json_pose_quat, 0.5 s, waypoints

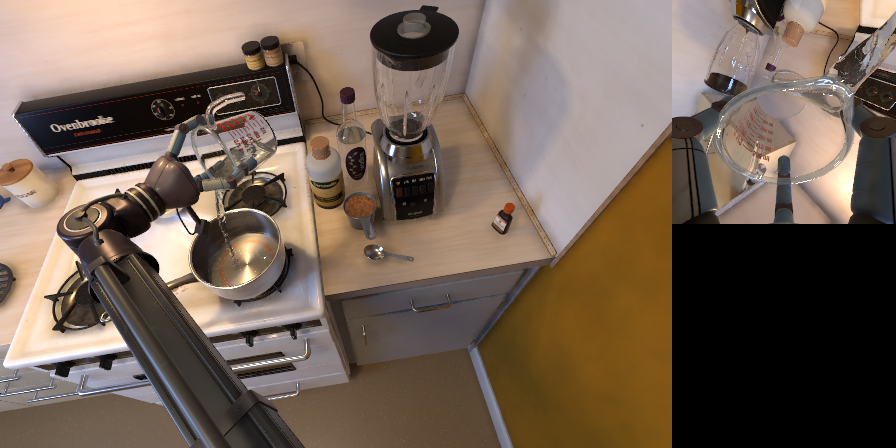R 924 373 1262, 73 -67 -16, 68 73 7, 104, tips 0 -63 146, 54 31 147, -48 28 147. Camera 425 186 1685, 57 1 -82, -13 -99 -11
{"arm": {"position": [0.924, 0.373, 1.262], "rotation": [0.611, 0.299, 0.701, -0.214], "gripper": 0.104, "thumb": [0.000, -0.063, 0.146], "index": [0.054, 0.031, 0.147], "middle": [-0.048, 0.028, 0.147]}}

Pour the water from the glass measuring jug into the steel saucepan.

{"arm": {"position": [0.917, 0.379, 1.297], "rotation": [0.658, 0.280, 0.660, -0.231], "gripper": 0.089, "thumb": [0.000, -0.025, 0.142], "index": [0.007, -0.001, 0.133], "middle": [-0.008, -0.002, 0.132]}}
